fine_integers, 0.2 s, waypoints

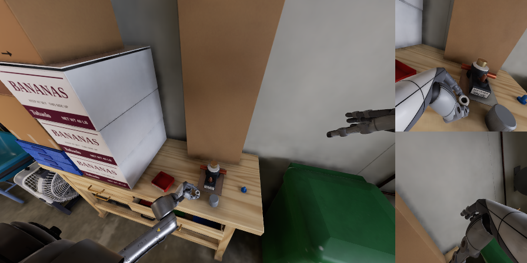R 571 -253 564, 53 60 -60, 77 -64 4, 104, tips 9 -10 133, 25 112 135, 7 113 135, -11 113 131. L 508 165 34, 34 -69 -64, -89 -46 3, 12, tips 15 -30 134, 17 -67 136, 7 -48 68, -11 -47 60. Camera 135 27 789, 74 26 -62, 33 -94 0
57070,-25341,56368,-22900,-10987,-11627,10370,876,-995,13308,2490,11223,13493,654,11267,13535,-1139,11306,13135,50802,16497,3350,21352,-12727,9858,1155,1519,-2995,13388,1746,-6707,13574,683,-4831,6796,-1096,-4686,6042

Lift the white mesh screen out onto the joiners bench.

57092,-25376,56350,-22903,-10997,-11635,10370,877,-993,13309,2491,11221,13493,655,11266,13535,-1140,11305,13136,50804,16493,2830,21351,-12720,9837,1416,1516,-2874,13390,1729,-6931,13576,680,-4833,6787,-1095,-4694,6045
